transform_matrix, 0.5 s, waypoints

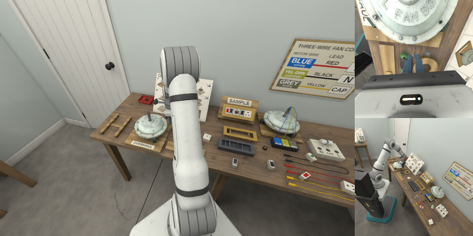R 536 -227 90, 1 0 -100, 77 -64 0, 8. Base. Head -35 43. Camera -8 103 706, 60 -42 -68, -57 -82 0
matrix: 0.637 0.771 0.006 0.536 0.771 -0.637 0.000 -0.227 0.004 0.004 -1.000 0.090; gripper: 0.008
base: 0.000 0.000 0.000
head: -0.607 0.744

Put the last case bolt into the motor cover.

matrix: -0.145 0.989 0.008 0.642 0.989 0.145 0.003 -0.220 0.001 0.008 -1.000 0.085; gripper: 0.000
